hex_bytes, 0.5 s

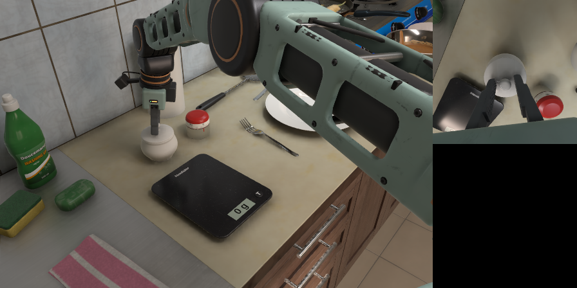R -165 504 745, -13 99 0, -4 -1 100, 31. Camera 579, -2 59 80, 100 4 0

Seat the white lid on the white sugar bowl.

7E47B055781081F8021E6
